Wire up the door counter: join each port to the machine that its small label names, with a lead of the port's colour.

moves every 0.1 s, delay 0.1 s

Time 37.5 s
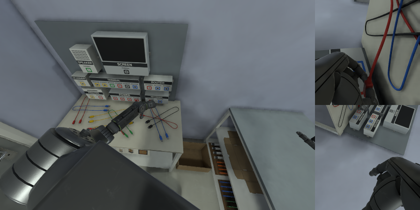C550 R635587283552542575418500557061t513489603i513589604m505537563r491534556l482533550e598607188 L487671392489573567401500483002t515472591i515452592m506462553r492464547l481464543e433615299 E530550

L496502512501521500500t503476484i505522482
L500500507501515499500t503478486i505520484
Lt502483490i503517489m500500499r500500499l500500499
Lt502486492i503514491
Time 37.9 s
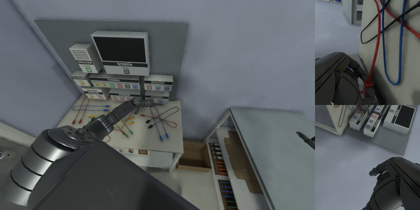C550 R635587283552542574418500557061t513489603i513589604m505537563r491534556l482533550e599607187 L486673396506573568400500508002t514472591i515452593m506462553r492464547l481464543e436609307 E530550

Ll501500500
hold
hold
L500498501499500500500
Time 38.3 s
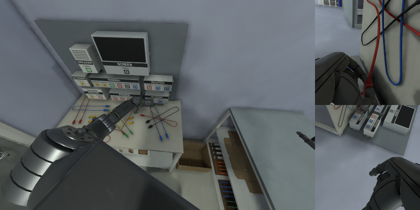C550 R635587283552542574418500557061t513489603i513589604m505537563r491534556l482533550e599607187 L486673397508573568401500511002t514472591i515452593m506462552r492464546l482464542e436609308 E530550

L500497503498500500500
L500497504
L500499504
L500499504499500500500
